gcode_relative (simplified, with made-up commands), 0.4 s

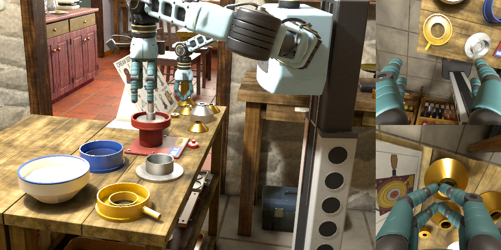R 359 -670 48, 0 0 -100, -100 -5 0, 0, tips 19 -6 131, 19 8 131, -19 5 130, -19 -5 130. L 447 272 329, 0 0 -100, 0 -100 0, 112, tips 19 66 131, 19 -66 131, -19 -66 131, -19 66 131. Base. Camera 342 1397 631, 0 -94 -33, -100 0 2

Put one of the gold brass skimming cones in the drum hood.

T1 G91 G1 X-9.7 Y31.5 Z31.3
